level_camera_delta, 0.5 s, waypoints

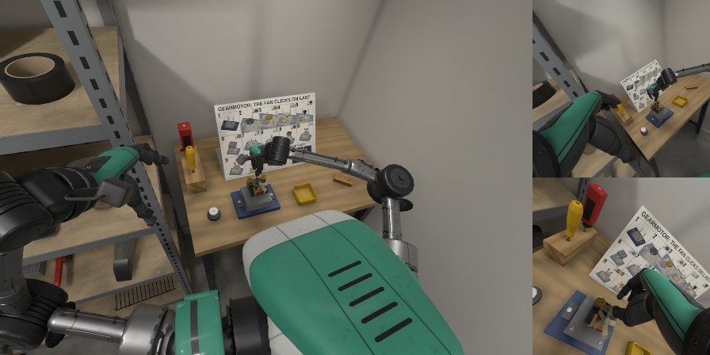R 37 685 586, 0 100 1, -36 -1 93, 5, tips 15 32 124, 16 61 126, 6 43 74, -10 40 66, -21 40 59. L -158 392 275, 33 92 22, 4 22 -98, 96, tips 15 12 123, 21 -106 124, 4 -106 125, -12 -107 122, -28 -104 102. Base. Camera 850, 8 77 63, 99 -11 0

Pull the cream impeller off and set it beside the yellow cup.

R513508487505431498507t500496500i500505500m500500500r500500500l500500500 L500500500
